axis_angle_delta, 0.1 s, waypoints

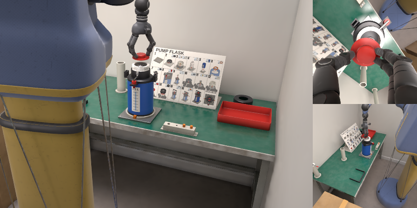R 565 -233 361, 2 1 -100, -55 83 0, 54, tips 0 -40 176, 15 37 178, -15 37 178. Base. Camera -1075 -555 846, 89 13 -43, 15 -99 2

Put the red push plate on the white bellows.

position: -3.2 -0.6 -1.1; rotation: -0.53 0.76 0.38 1.1; gripper: 3.9; thumb: 0.0 1.1 -0.3; index: 0.0 -0.6 -0.1; middle: 0.0 -0.6 -0.1
base: 0.0 0.0 0.0
